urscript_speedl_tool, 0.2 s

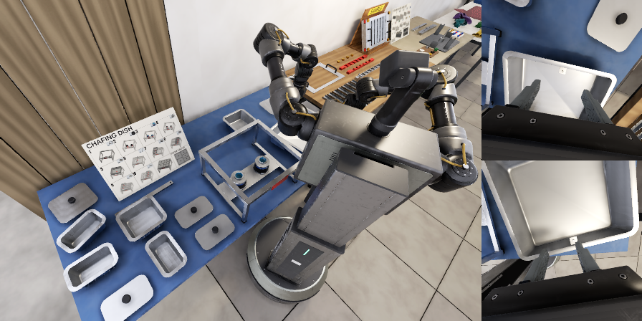R 536 804 866, -13 99 11, 67 0 74, 52. L 355 783 1054, 0 100 0, 64 0 76, 80. Base. Camera 987, 5 78 62, 100 -7 0

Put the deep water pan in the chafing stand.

speedl(in_tool([-0.026, 0.079, 0.158, 0.01, -0.48, -0.10]), a=5) # right
rq_move(135) # right
speedl(in_tool([0.001, -0.002, 0.217, 0.02, 0.01, 0.00]), a=5) # left
rq_move(135) # left
set_base([0.000, 0.000, 0.00])
